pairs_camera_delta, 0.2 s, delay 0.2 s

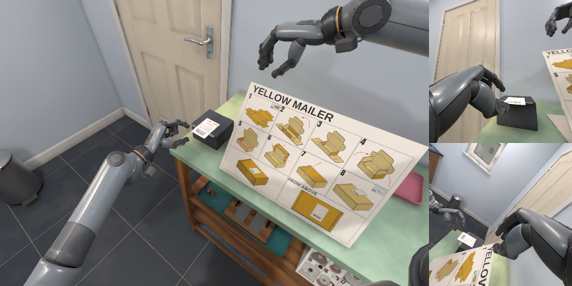R 138 -185 498, -27 49 83, -73 -67 16, 18, tips 17 30 123, 25 64 125, 6 64 125, -14 64 121. L -101 -35 685, 78 -7 62, 5 100 6, 15, tips 17 -25 124, 25 -68 125, 6 -44 75, -13 -40 67. Base. Camera 1396, 0 -68 -73

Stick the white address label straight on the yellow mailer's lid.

R: position x=+0 y=+0 z=+0 grip=-1 thumb thumb_x=+0 thumb_y=+1 thumb_z=+0 index index_x=+0 index_y=+0 index_z=+0 middle middle_x=+0 middle_y=+0 middle_z=+0 ring ring_x=+0 ring_y=+0 ring_z=+0 | L: position x=+10 y=+7 z=+14 rotation rx=+1.9 ry=+2.7 rz=-2.6 grip=+1 thumb thumb_x=+0 thumb_y=+0 thumb_z=+0 index index_x=+0 index_y=+0 index_z=+0 middle middle_x=+0 middle_y=+0 middle_z=+0 ring ring_x=+0 ring_y=+0 ring_z=+0 | base forward=+0 left=+0 turn_left=+0.0
